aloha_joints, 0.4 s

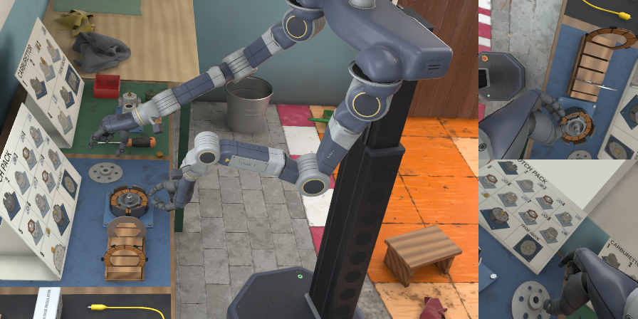R joints 47 43 -83 69 -5 -31 57, 661 -237 93, 39 -2 -92, 92 -4 40, 47, tips 15 4 124, 15 89 124, 6 44 74, -10 40 66, -21 39 60. L joints -37 23 25 82 -1 -78 142, 556 22 104, 63 -61 -48, 23 -44 87, 13, tips 15 -33 124, 24 -61 125, 7 -61 126, -10 -41 66, -21 -39 59. Torso joints 702. Base. Camera 851 1349 1233, -30 -75 -59, -95 30 10
[-0.639, 0.396, 0.430, 1.423, -0.017, -1.364, 2.476, 0.13, 0.015, -0.033, 0.124, 0.024, -0.061, 0.125, 0.007, -0.061, 0.126, -0.010, -0.041, 0.066, -0.021, -0.039, 0.059, 0.821, 0.747, -1.441, 1.202, -0.084, -0.538, 0.997, 0.49, 0.015, 0.004, 0.124, 0.015, 0.089, 0.124, 0.006, 0.044, 0.074, -0.010, 0.040, 0.066, -0.021, 0.039, 0.060, 0.702, 0.000, 0.000, 0.000]

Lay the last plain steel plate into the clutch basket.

[-0.597, 0.473, 0.340, 1.398, -0.225, -1.470, 2.338, 0.13, 0.015, -0.033, 0.124, 0.024, -0.061, 0.125, 0.007, -0.061, 0.126, -0.010, -0.041, 0.065, -0.022, -0.040, 0.059, 0.822, 0.747, -1.441, 1.202, -0.084, -0.538, 0.996, 0.50, 0.016, 0.004, 0.124, 0.015, 0.089, 0.124, 0.006, 0.044, 0.074, -0.010, 0.040, 0.066, -0.021, 0.039, 0.060, 0.702, 0.000, 0.000, 0.000]
